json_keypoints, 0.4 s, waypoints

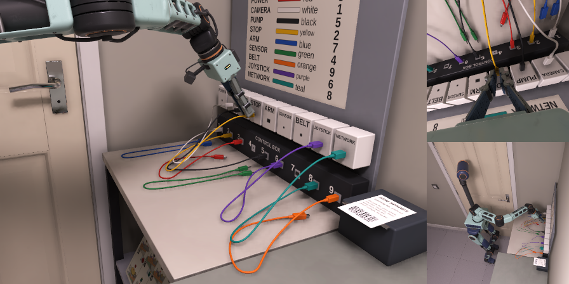R 768 98 161, 57 0 -82, 0 100 0, 10. Base. Camera 250 -744 405, 42 84 -33, 90 -44 1
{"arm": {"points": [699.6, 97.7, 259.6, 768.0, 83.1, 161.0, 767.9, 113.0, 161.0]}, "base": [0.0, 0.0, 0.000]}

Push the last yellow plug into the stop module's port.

{"arm": {"points": [711.7, 96.8, 259.1, 781.0, 87.0, 161.1, 781.0, 107.0, 161.2]}, "base": [0.1, 0.0, 0.000]}
